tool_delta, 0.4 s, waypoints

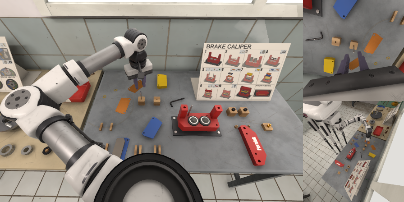R -54 463 459, 0 100 0, -91 0 -42, 26. Base. Head -3 52. Camera 605, 0 79 62, 100 0 0

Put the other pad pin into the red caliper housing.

R498499544500500521500 B500500500
